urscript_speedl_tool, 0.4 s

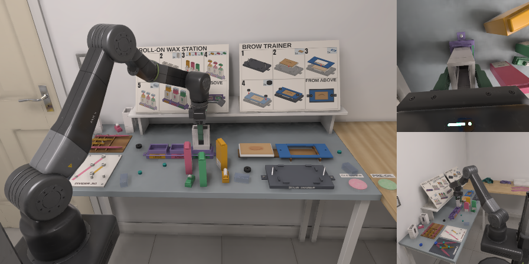R -16 550 998, -1 100 1, -7 1 -100, 48. Base. Camera 1504, -2 48 88, 100 5 0

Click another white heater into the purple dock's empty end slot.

speedl(in_tool([0.000, -0.001, -0.002, 0.00, 0.00, -0.01]), a=5)
rq_move(66)
set_base([0.000, 0.000, 0.000])
